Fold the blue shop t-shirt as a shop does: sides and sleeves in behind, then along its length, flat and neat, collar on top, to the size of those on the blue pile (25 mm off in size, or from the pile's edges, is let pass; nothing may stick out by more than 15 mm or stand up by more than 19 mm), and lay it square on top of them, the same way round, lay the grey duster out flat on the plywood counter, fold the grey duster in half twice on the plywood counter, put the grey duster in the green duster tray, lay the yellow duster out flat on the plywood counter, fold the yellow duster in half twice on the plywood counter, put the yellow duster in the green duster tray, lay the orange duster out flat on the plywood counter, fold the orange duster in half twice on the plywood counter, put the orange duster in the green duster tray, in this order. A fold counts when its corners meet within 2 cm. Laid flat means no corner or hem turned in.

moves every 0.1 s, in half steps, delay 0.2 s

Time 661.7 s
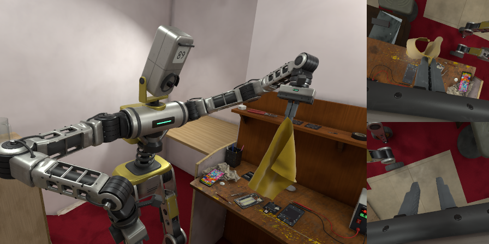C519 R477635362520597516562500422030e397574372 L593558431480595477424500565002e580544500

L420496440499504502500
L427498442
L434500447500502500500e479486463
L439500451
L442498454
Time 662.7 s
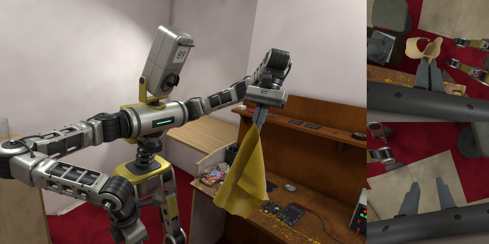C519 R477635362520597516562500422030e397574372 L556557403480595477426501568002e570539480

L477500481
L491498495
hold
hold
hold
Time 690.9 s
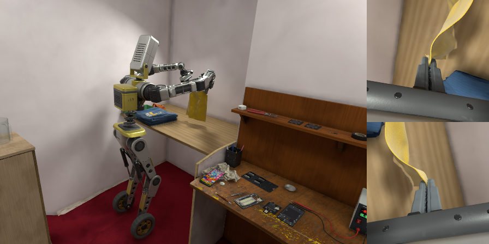C519 R554589720499581558566457561002e529558621 L520586751544589513437541434002e425551749

R513496511491506482500 L515506518508498494500
R514498509491506482500 L514504515508498494500
R512498508493504483500 L512504513508500494500
R506498506496502488500 L507502509
hold
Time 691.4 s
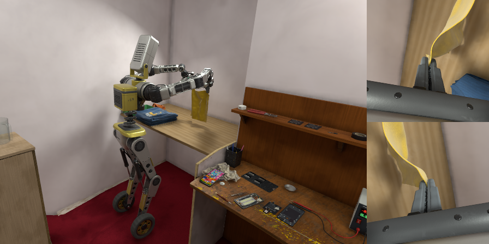C519 R558588722516585551561451562002e526554627 L524588755548585519439549437002e426553749

R500500500
hold
hold
hold
hold
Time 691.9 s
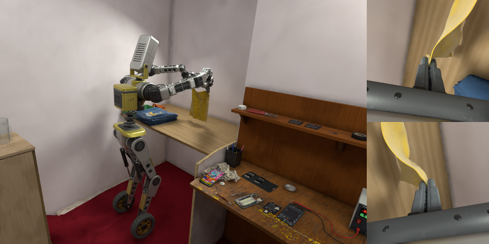C519 R559588723519585550560450562002e525553628 L525588756549585520440550438002e426553749

hold
hold
hold
hold
hold
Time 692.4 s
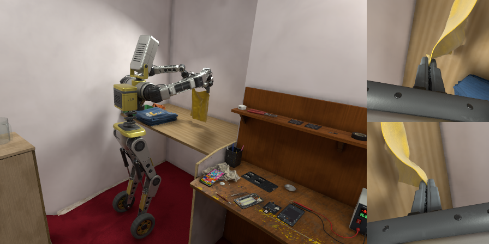C519 R559588723519585550560450562002e525553628 L525588756549585520440550438002e426553749

hold
hold
hold
hold
hold
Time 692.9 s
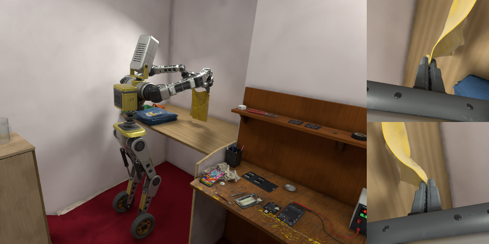C519 R559588723519585550560450562002e525553628 L525588756549585520440550438002e426553749

hold
hold
hold
hold
hold
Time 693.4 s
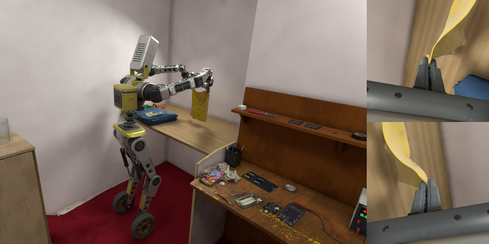C519 R559588723519585550560450562002e525553628 L525588756549585520440550438002e426553749

hold
hold
hold
hold
R507516498497502497500 L498516506505496504500
R511532498496504494500 L498532512508494507500
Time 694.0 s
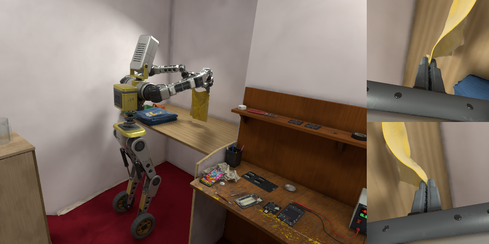C519 R559588723519585550560450562002e525553628 L525588756549585520440550438002e426553749

R511538498494506494500 L498538512507492509500
R510534495494506494500 L496534511507492509500
R506532496494504494500e500502506 L494532506509494510500
R502532494494504494500e499498502 L493532502510494508500
R486528485 L484530486
